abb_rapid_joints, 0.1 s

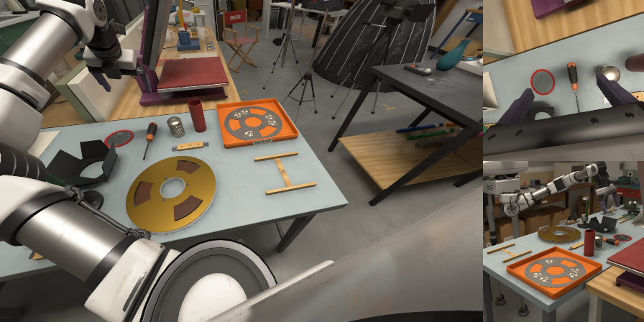R joints -52 112 77 74 86 90 -14, 871 130 206, 38 8 -92, -17 -97 -15, 110. Torso joints 526. Base. Camera 242 -28 454, 61 -23 -76, -36 -93 0
MoveAbsJ [-52.0,112.1,76.5,73.8,85.6,90.0,-13.7], vmax, fine, tool0;
g_MoveTo 109.8;
Set_torso [525.8];
Set_base [0.0,0.0,0.0];

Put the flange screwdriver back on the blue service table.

Stop;
